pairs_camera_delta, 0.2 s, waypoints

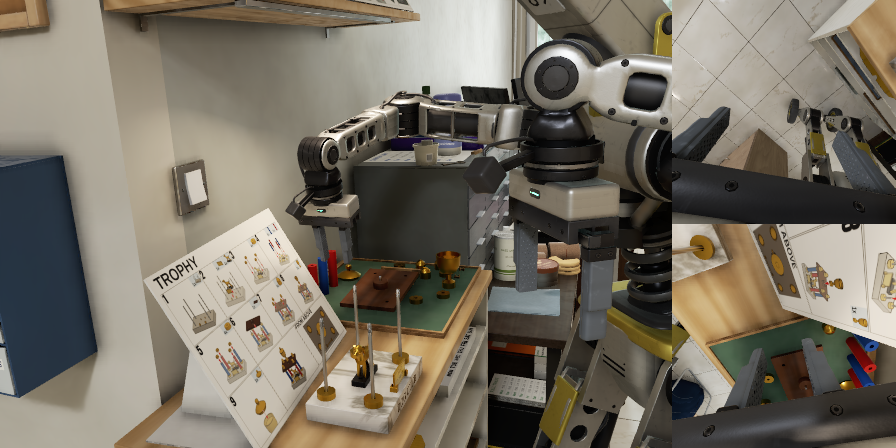R 0 60 1180, 15 90 42, -89 -6 45, 39. L 210 73 579, 6 97 25, -18 -24 95, 110. Base. Camera 535, -6 -97 -25

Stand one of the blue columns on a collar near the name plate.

R: position x=-16 y=-5 z=+50 rotation rx=-3.2 ry=-0.2 rz=+1.4 | L: position x=+0 y=+0 z=+0 rotation rx=-0.1 ry=+0.0 rz=+0.0 | base forward=+0 left=+0 turn_left=+0.0
